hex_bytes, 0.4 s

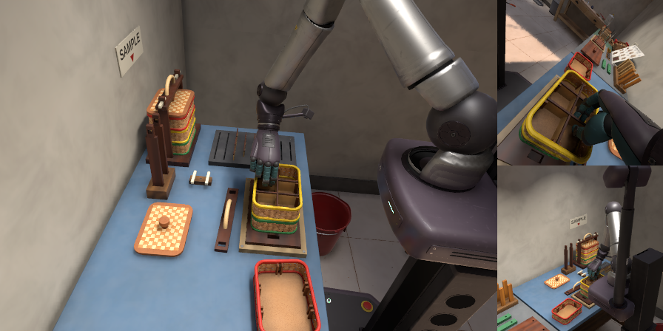R 93 604 680, -2 100 -2, -5 -2 -100, 10, tips 15 34 124, 23 60 125, 6 60 125, -10 40 66, -21 39 59. Base. Camera 717, 4 63 77, 100 -6 0

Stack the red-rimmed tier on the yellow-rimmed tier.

7F880E6BC800800800CC27FE7C880180683A80180C83D7F9800800800800800800800800800
